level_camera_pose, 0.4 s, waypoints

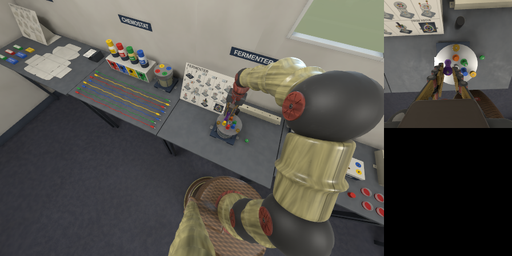R 234 700 447, 0 100 -1, 90 0 -43, 23. Base. Camera 1722, 0 90 44, 100 0 0
R558675362500600499590500457023 B500500500

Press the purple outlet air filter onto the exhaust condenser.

R558675362500600498590499457034
